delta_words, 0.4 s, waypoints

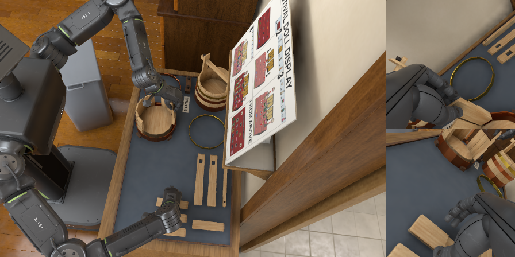R -19 1136 282, -1 100 0, 8 0 100, 39, tips 13 14 105, 20 65 106, 5 65 105, -8 34 55, -18 33 50. L -9 1018 617, 2 100 0, -100 2 1, 2, tips 13 -30 105, 21 -44 106, 6 -46 105, -8 -36 47, -18 -35 43. Base. Camera 1183, 6 89 46, 100 -6 0

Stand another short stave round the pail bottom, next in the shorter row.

R right 1 down 8 near 1 tipright 1 close 1t500500500i501500500m500500500r500500499l500500500 L down 9 away 5 ccw 3 close 2t503486495i497509496m499506497r500500500l500500500 B500500500
